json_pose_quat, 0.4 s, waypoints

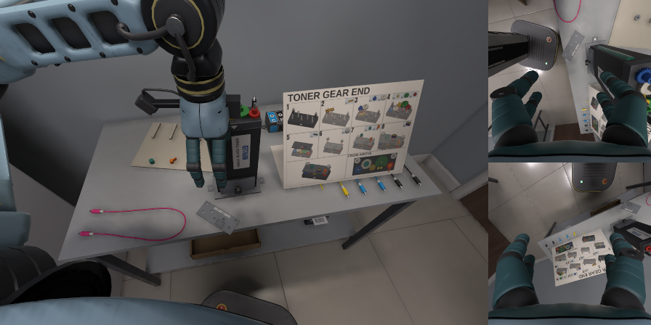R 362 -250 496, 0 0 -100, 0 100 0, 112, tips 19 -66 131, 19 66 131, -19 66 131, -19 -66 131. L 341 130 309, 0 0 -100, 97 23 0, 88, tips 19 51 131, 19 -53 131, -19 -53 131, -19 52 131. Base. Camera 125 18 599, 59 15 -79, 25 -97 0
{"right": {"position": [0.362, -0.250, 0.496], "rotation": [0.000, 0.000, -1.000, 0.000], "gripper": 0.112, "thumb": [0.019, -0.066, 0.131], "index": [0.019, 0.066, 0.131], "middle": [-0.019, 0.066, 0.131], "ring": [-0.019, -0.066, 0.131]}, "left": {"position": [0.341, 0.130, 0.309], "rotation": [0.001, -0.619, -0.786, 0.000], "gripper": 0.088, "thumb": [0.019, 0.051, 0.131], "index": [0.019, -0.053, 0.131], "middle": [-0.019, -0.053, 0.131], "ring": [-0.019, 0.052, 0.131]}, "base": [0.000, 0.000, 0.000]}

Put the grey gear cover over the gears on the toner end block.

{"right": {"position": [0.362, -0.250, 0.495]}, "left": {"position": [0.330, 0.133, 0.199], "rotation": [-0.001, -0.793, -0.609, 0.002], "gripper": 0.059, "thumb": [0.019, 0.037, 0.118], "index": [0.019, -0.038, 0.120], "middle": [-0.019, -0.039, 0.121], "ring": [-0.019, 0.038, 0.120]}}
